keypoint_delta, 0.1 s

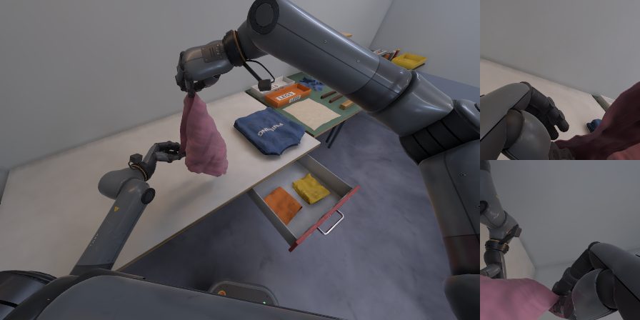R -124 200 413, -50 76 42, -83 -28 -49, 0, tips 12 44 123, 24 48 124, 6 54 128, -13 48 121. L -222 436 426, 79 38 48, 52 0 -85, 22, tips 17 -27 124, 25 -66 124, 6 -66 124, -14 -66 121. Base. Head 9 49. Camera 1437, 0 75 66, 100 0 0

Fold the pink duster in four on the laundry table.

R500500500t511536479i498478488m500482490r499501500 L500500500496500506504500494t500494500i500504500m500504500r500505500 B500500500
